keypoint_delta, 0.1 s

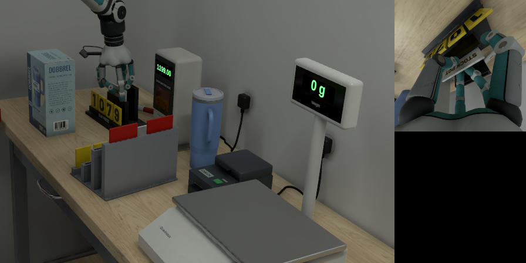R -208 680 1977, 8 99 7, 82 -11 55, 17, tips 0 -17 146, 67 -22 147, 10 14 147, -10 13 146, -67 -22 147. Camera 791, 2 38 93, 100 -6 0

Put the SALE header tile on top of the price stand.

R500500500504499502496500497i500501500m500500499r500500500l500501500
